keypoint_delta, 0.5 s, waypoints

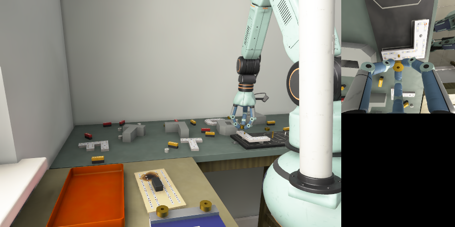R 307 309 981, 0 100 0, -41 0 -91, 19, tips 0 -17 145, 15 8 145, -15 9 145. Base. Camera 381, 0 25 97, 100 0 0

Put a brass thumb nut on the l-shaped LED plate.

R511508500495500488509500512t500514493i481490489m517490490
